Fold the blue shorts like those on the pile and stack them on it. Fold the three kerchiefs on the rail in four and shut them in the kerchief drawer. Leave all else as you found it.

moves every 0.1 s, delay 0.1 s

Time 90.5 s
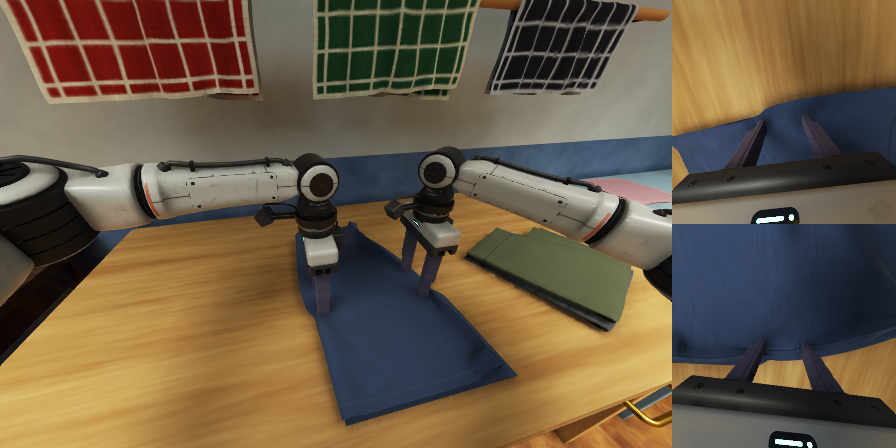C532 R544597344500600500477500597066e598539293 L491597332500600500477500597066e425527298 E500532

L500503500500500500497
R500503500500500500497
hold
R500503500499500500497 L500503500500500500497
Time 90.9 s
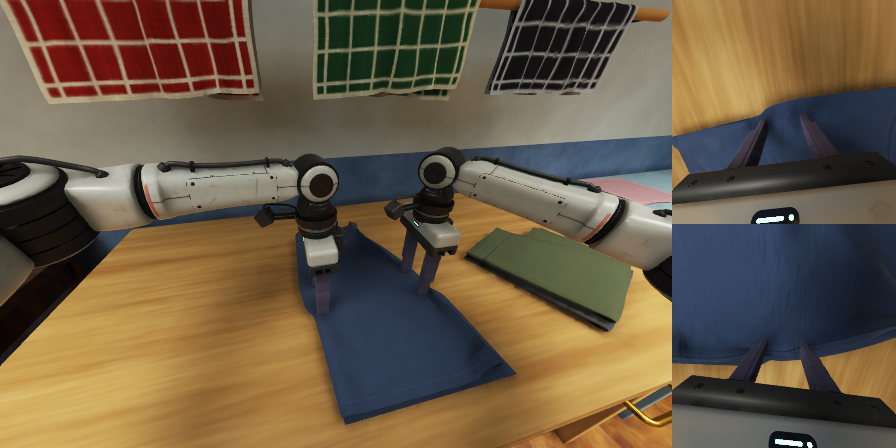C532 R544598345500600500477500597060e598540293 L491597332500600500477500597061e425527298 E500532

hold
hold
hold
R500503500500500500497 L500503501500500500497
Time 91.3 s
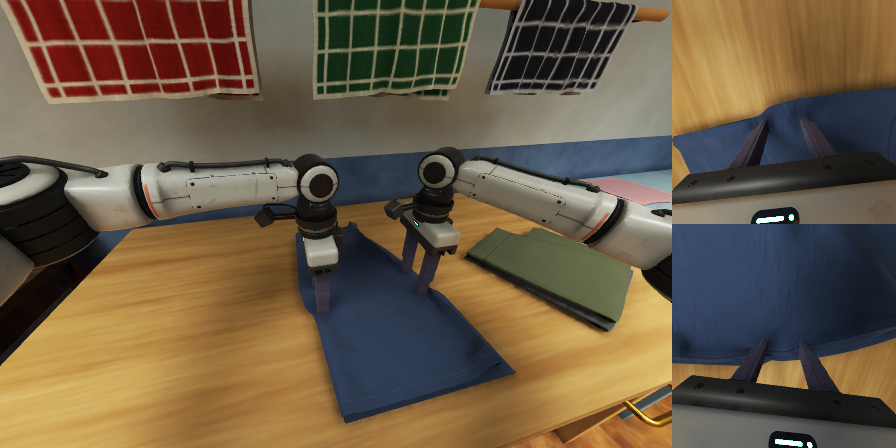C532 R544598344500600500477500597058e598540294 L491597332500600500477500597058e424527298 E500532

hold
R500504500
hold
R501504500500500500497 L499503501500500500497
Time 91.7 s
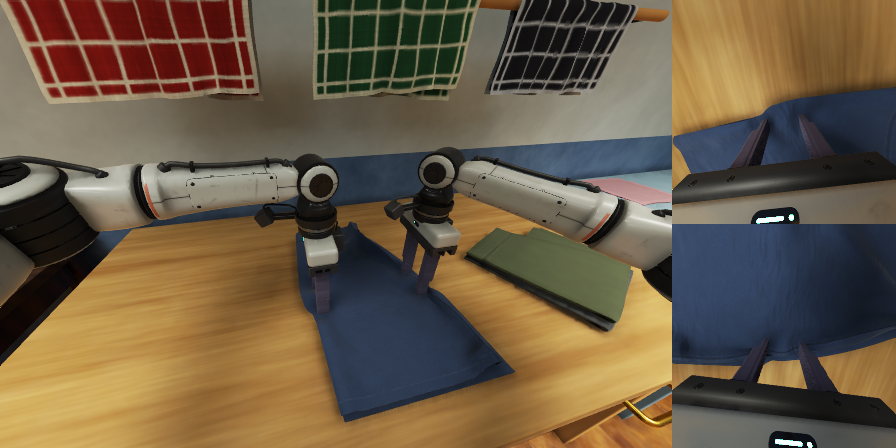C532 R543598345500600500477500597055e598540294 L491597332500600500477500597055e424527298 E500532

hold
R500503500500500499497 L500503500500500500497
hold
R500504500500500500497 L500503500500500500497
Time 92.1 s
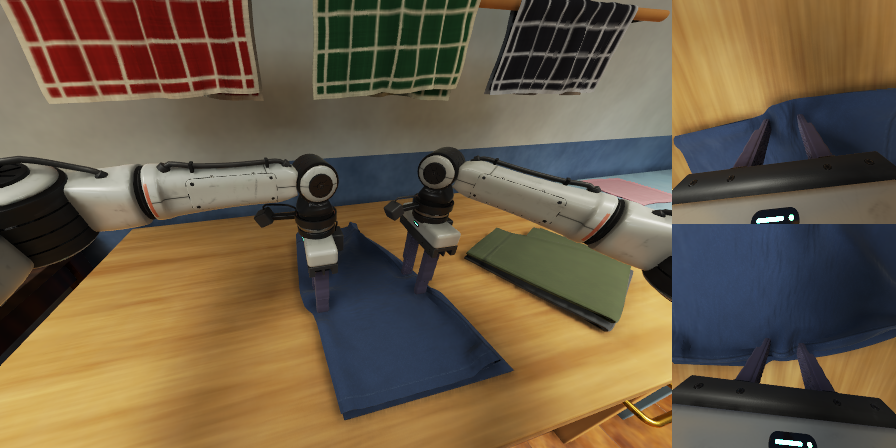C532 R543598344500600500477500597050e598540294 L491597332500600500477500597050e424527298 E500532

hold
R501504500499500500497 L500504501500500500497
R501503500
hold
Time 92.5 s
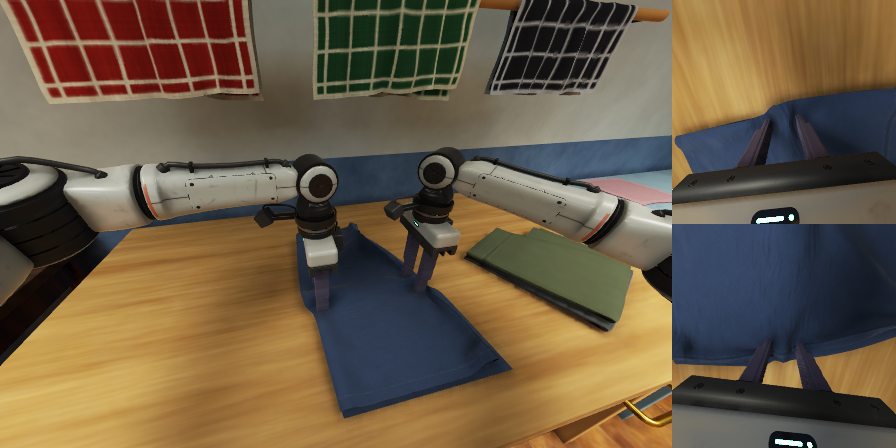C532 R544598344500600500477500597045e598540294 L491597332500600500477500597044e424527298 E500532

R500504500
R500504500500500500497 L499503501500500501497
hold
R501504500500500500497 L500503500500500500497
hold
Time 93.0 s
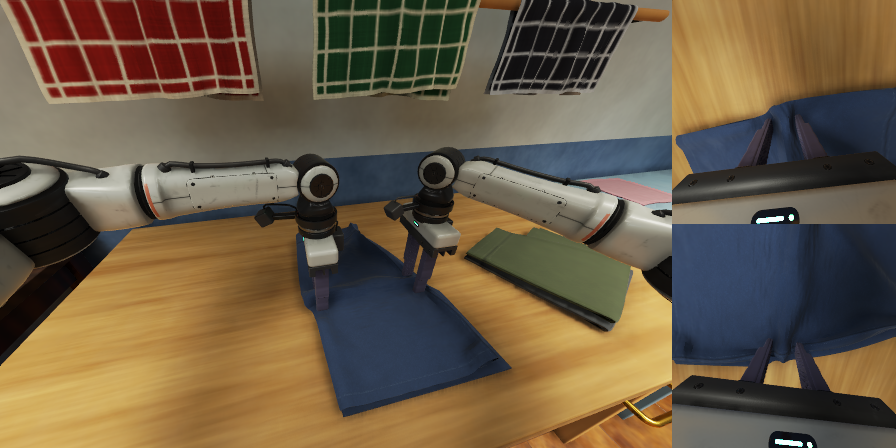C532 R543598344500600500477500597042e598540294 L491597332500600500477500597042e425527298 E500532

R501504500500500500497 L499504500499500500497
hold
R501504500499500499497 L500503501500500500497
hold
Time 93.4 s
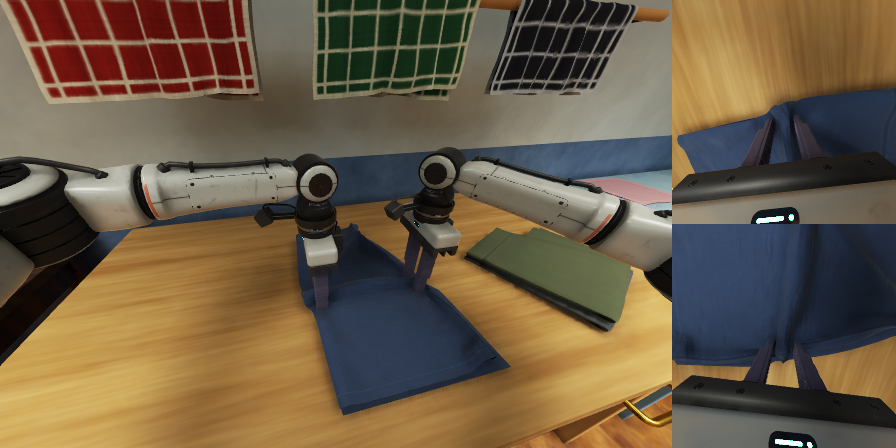C532 R543598344500600500477500597037e598540293 L491597332500600500477500597037e424527298 E500532

R501504501500500500500 L499504501
hold
R500504500500500500496 L500504500500500501496
hold
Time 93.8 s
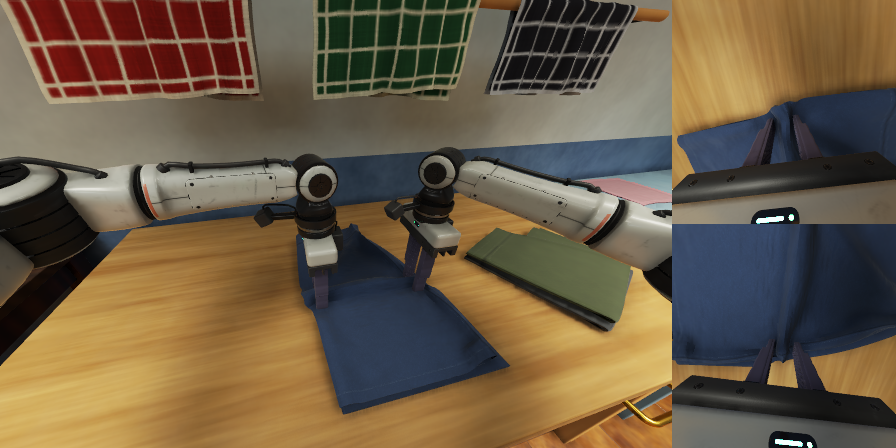C532 R543598344500600500477500597034e598540294 L491597332500600500477500597034e424527298 E500532

R501504500
hold
R500504500500500500496 L499504501499500500496
hold
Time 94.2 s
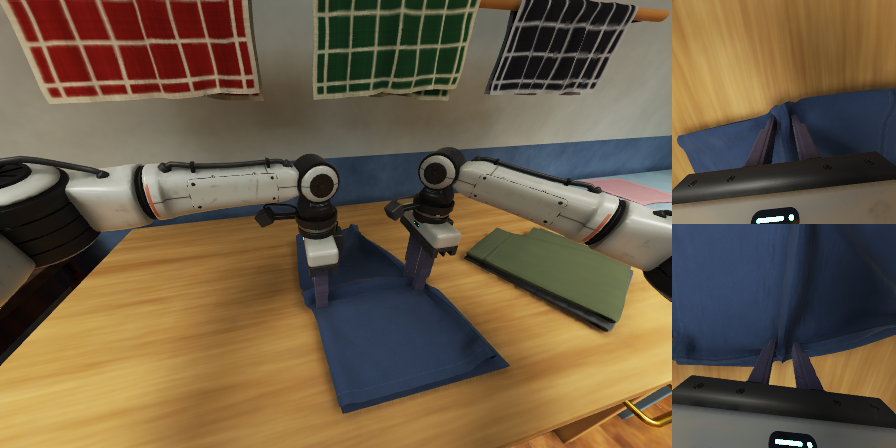C532 R544598344500600500477500597030e598540293 L491597332500600500477500597030e425527298 E500532

hold
hold
R501504500499499499496 L500504500500500500496
hold
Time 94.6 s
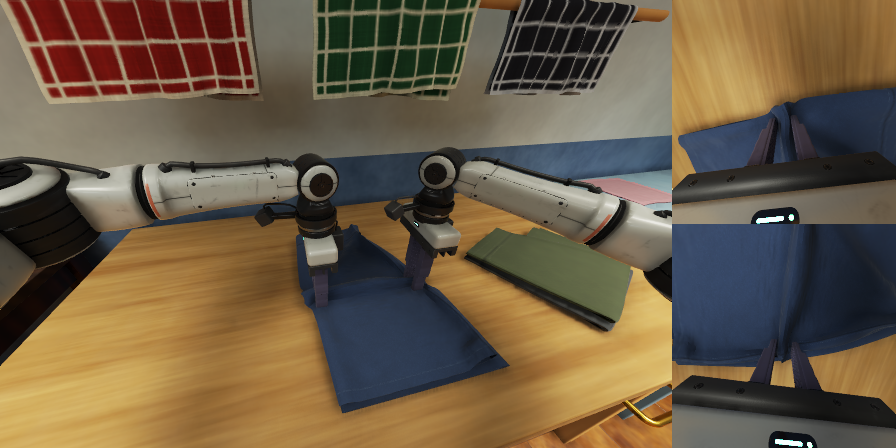C532 R543598344500600500478500597027e598540293 L491597332500600500477500597027e425527298 E500532

R501505500500500500500
hold
R501504500499500500496 L499504501500500500496
hold
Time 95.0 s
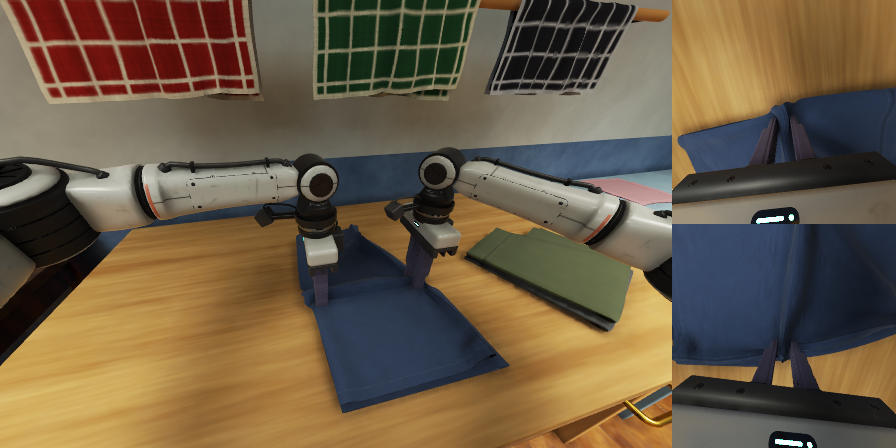C532 R544598344500600501477499597024e598540293 L491597332500600500477500597023e425527298 E500532

hold
hold
R500505500500500499496 L500504500500500501496
hold
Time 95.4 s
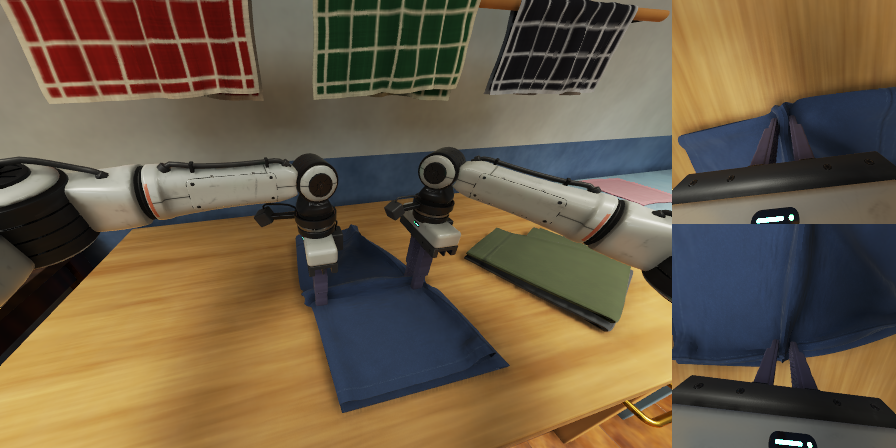C532 R544598344500600500477500597017e598540294 L491597333500600500477500597018e424527298 E500532

R501504500500500500497
hold
R501505500499500500497 L500504500499500500495
hold
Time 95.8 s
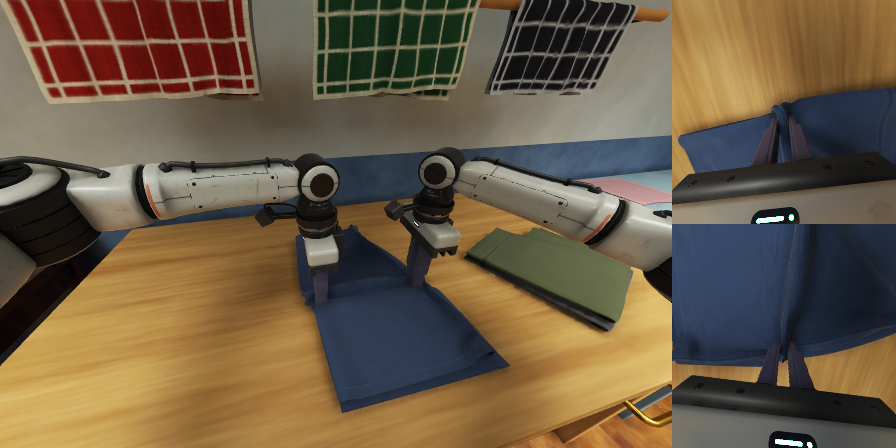C532 R544598344500600500477500597013e598540293 L491597333500600500477500597015e425527298 E500532

R501504499 L499504500
L499503500500500500500
R501504500500500499493 L499504500500500500493
R501505500500500499493 L499504500500500500493
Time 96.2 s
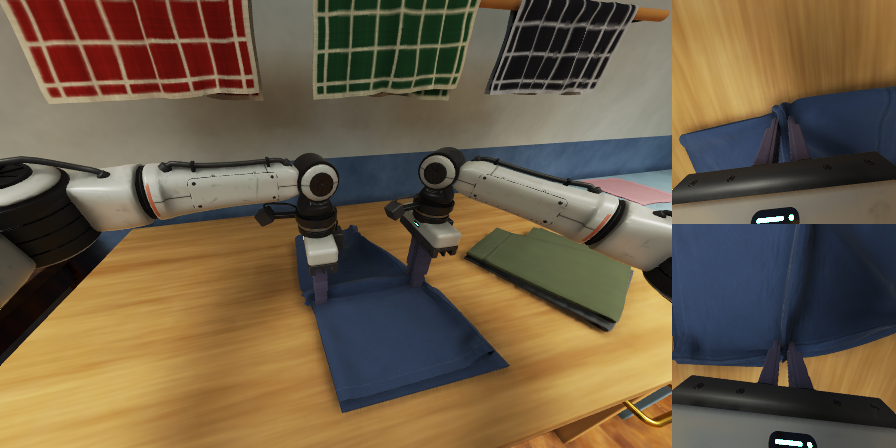C532 R544598344500600500477500597008e598540293 L491597332500600500477500597011e425527298 E500532

L499504500500500500495
L499504500500500500495
R501504500 L499504500500500500495
hold
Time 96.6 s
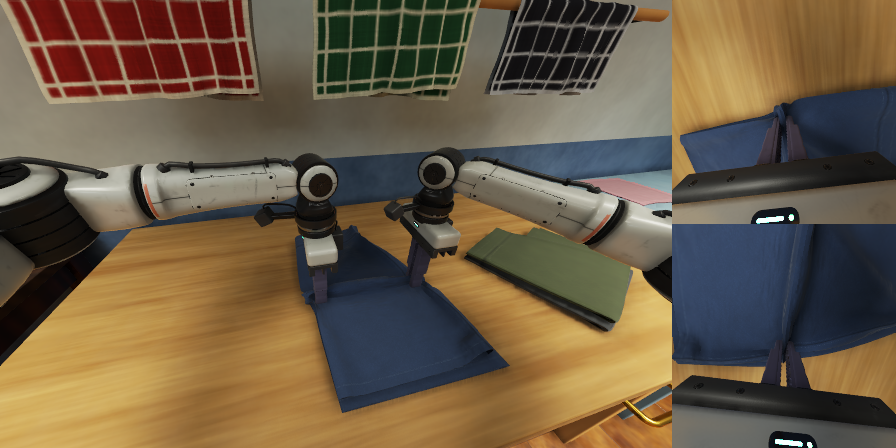C532 R543598344500600500477500597008e598540294 L491597333500600501477500597009e424527298 E500532

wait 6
R501505500
hold
hold
hold
hold
R501501500 L500500500
R501496500 L500496499499500501500
R501490500 L500490499
R501484499 L500484499
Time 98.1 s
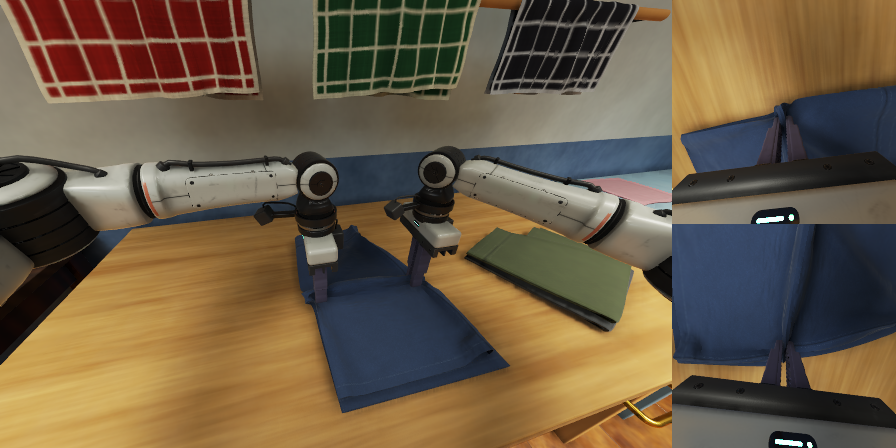C532 R544597344500600500477500597008e598539293 L491596332500600500477500597009e425527297 E500532

R500482499 L500481499
R500481500 L500481498
R500481500 L500482498
R500482499 L500482499
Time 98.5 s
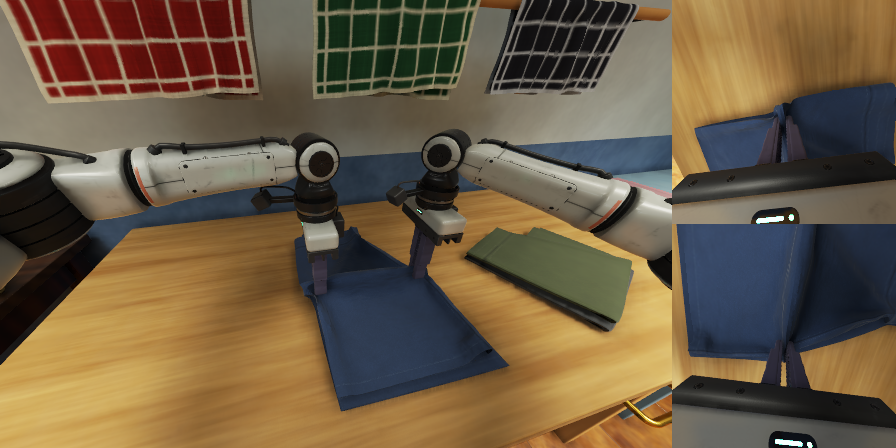C532 R544589344500600500477500597008e597536293 L491589332500600500477500597009e425523297 E500532

R501482499 L500482499
R501482500 L500483499
R500482500499500500500e498487498 L500482499
R500483500e498482497 L500483499
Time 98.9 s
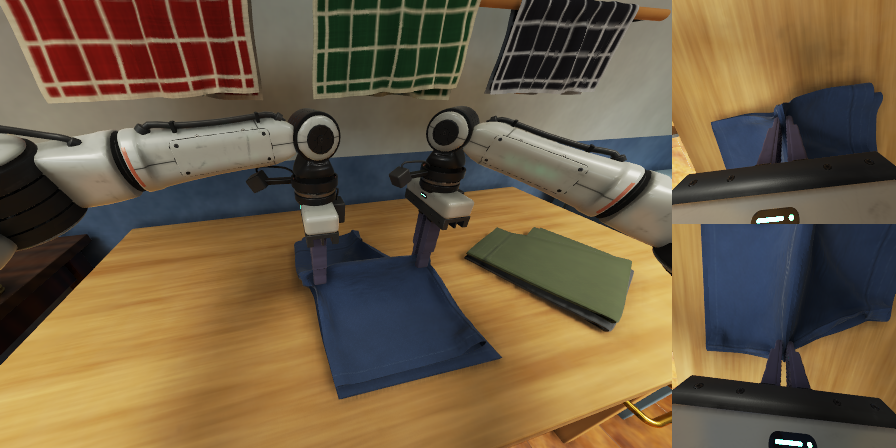C532 R544581343500600500477500597008e596533294 L491581331500600500477500597009e425520296 E500532

R500486500500500500500e499486498 L500486499e503491497
R501489500 L500490499
L500495500
R500499500
